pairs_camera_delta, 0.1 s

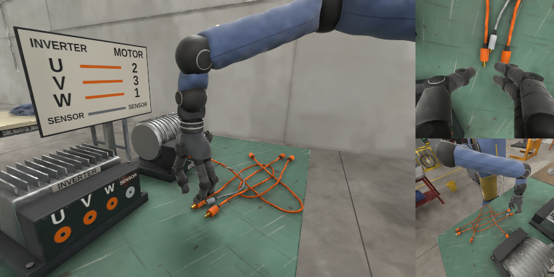R -42 149 591, -1 95 30, 77 20 -61, 36, tips 0 -30 177, 15 29 178, -15 29 178. Base. Camera 389, 1 -95 -30

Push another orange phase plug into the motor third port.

position x=+2 y=+16 z=+13 rotation rx=-0.1 ry=+0.5 rz=+0.2 grip=-8 thumb thumb_x=+0 thumb_y=+3 thumb_z=+0 index index_x=+0 index_y=-3 index_z=+0 middle middle_x=+0 middle_y=-3 middle_z=+0 | base forward=+0 left=+0 turn_left=+0.0
